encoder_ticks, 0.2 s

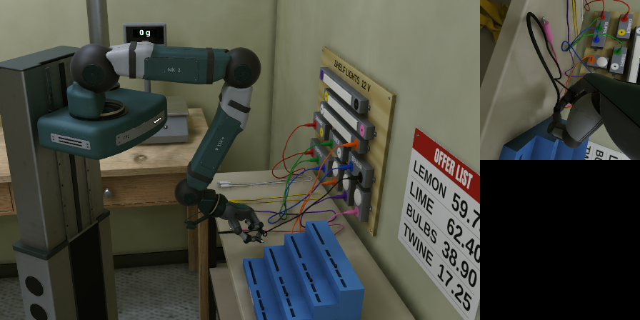R joints -31 84 123 -88 -65, 415 188 49, 77 -17 -62, 22 98 0, 2, tips 19 33 108, 19 54 110, 6 46 61. Torso joints 901. Base. Camera 879 -1002 854, -37 84 -41, 91 41 2
1692,3004,3451,1051,1311,2,19,33,108,19,54,110,6,46,61,901,0,0,2048

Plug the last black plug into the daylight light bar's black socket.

1688,2995,3460,1049,1313,0,18,42,102,22,40,100,6,46,61,901,0,0,2048
